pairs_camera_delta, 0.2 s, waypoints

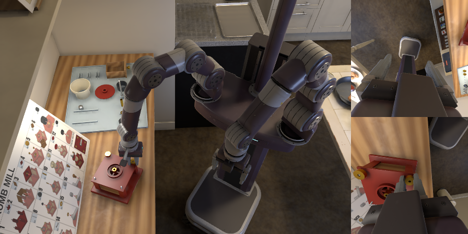R -185 194 1354, -1 63 78, 100 2 0, 23. L 184 191 1071, 0 62 78, -85 -42 33, 94. Base. Camera 1292, 0 -62 -78

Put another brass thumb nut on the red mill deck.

R: position x=+2 y=+3 z=+3 rotation rx=+0.0 ry=+18.1 rz=+22.6 grip=-5 | L: position x=+0 y=+0 z=+0 | base forward=+0 left=+0 turn_left=+0.0
